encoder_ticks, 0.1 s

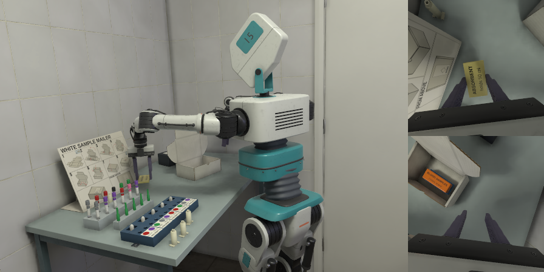R joints 93 32 -90 75 94 -84 6, 577 -168 137, 8 12 -99, 60 -80 -5, 56. L joints 98 48 -113 67 102 -76 -12, 557 390 61, 0 0 -100, -48 -87 0, 57. Torso joints 389. Base. Camera -904 989 559, 81 -55 -19, -57 -82 -6
3111,2414,1022,2903,3121,1091,2122,56,3164,2590,760,2815,3206,1181,1915,57,389,0,0,2048

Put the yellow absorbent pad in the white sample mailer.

3109,2414,1022,2904,3119,1094,2122,56,3185,2587,743,2815,3221,1174,1912,51,390,0,0,2048
